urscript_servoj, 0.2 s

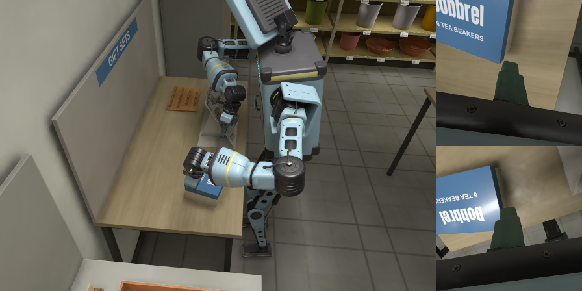R joints 105 -6 -100 115 -104 80 142, 254 112 196, 22 11 -97, -29 -94 -17, 0. L joints 107 87 -106 111 105 -72 0, 358 411 194, 5 -35 -94, 36 88 -31, 0. Torso joints 511. Base. Camera 273 1261 1162, 0 -74 -67, -100 -2 2
servoj([1.8241, -0.1124, -1.7382, 2.0031, -1.8086, 1.3912, 2.4714]) # right
rq_move(255) # right
servoj([1.8647, 1.5163, -1.8462, 1.9440, 1.8411, -1.2506, -0.0035]) # left
rq_move(255) # left
set_torso([0.511])
set_base([0.000, 0.000, 0.0000])

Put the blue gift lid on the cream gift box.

servoj([1.8252, -0.1072, -1.7255, 1.9965, -1.7764, 1.3982, 2.4526]) # right
rq_move(162) # right
servoj([1.8720, 1.5073, -1.8392, 1.9463, 1.8191, -1.2797, 0.0206]) # left
rq_move(162) # left
set_base([0.000, 0.000, 0.0003])
